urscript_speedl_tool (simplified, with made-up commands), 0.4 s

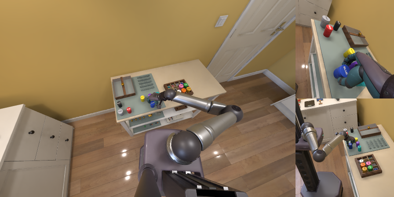R 43 756 405, 0 100 0, -86 0 51, 41, tips 16 18 125, 24 74 125, 7 73 126, -10 40 66, -22 39 59. Base. Camera 812, 0 86 52, 100 0 0

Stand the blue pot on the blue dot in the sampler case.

speedl(in_tool([0.001, 0.000, -0.002, 0.00, 0.00, 0.00]), a=5)
rq_move(195)
set_thumb([-0.001, 0.019, -0.005])
set_index([0.000, -0.009, -0.002])
set_middle([0.000, -0.010, -0.004])
set_ring([0.000, 0.000, 0.000])
set_little([0.000, 0.000, 0.000])
set_base([0.000, 0.000, 0.000])
